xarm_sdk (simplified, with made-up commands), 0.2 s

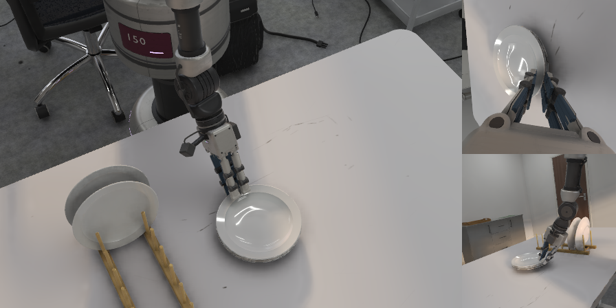R 489 351 52, 35 43 -83, -52 -64 -56, 18. Camera 1203 591 1227, -55 -19 -81, -31 95 -2
arm.set_servo_cartesian([489.1, 350.8, 51.6, -146.1, -0.1, -39.2])
arm.set_gripper_position(129)

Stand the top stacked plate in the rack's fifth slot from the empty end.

arm.set_servo_cartesian([489.9, 350.2, 50.7, -146.2, -0.1, -39.2])
arm.set_gripper_position(2)
